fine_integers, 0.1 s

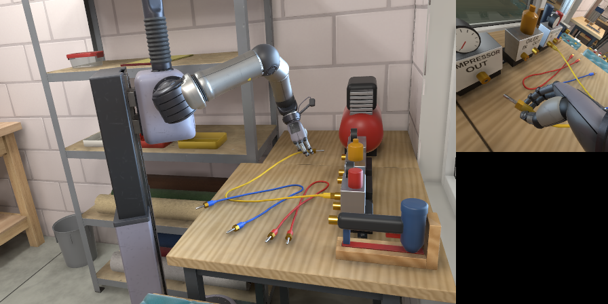R 520 13 90, 43 14 -89, -29 -92 -28, 11, tips 12 29 104, 20 52 105, 5 52 105, -8 36 47. Base. Camera 40 -1217 558, 14 93 -33, 98 -18 -10
52033,1316,8996,-28149,5110,-5976,1082,1219,2866,10437,1989,5189,10486,461,5227,10536,-838,3605,4713,0,0,0

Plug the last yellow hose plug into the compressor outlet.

53976,1544,8167,-27085,7899,-6693,12,1352,4111,10022,1891,4495,10251,441,4520,10234,-837,3613,4716,-10,7,0
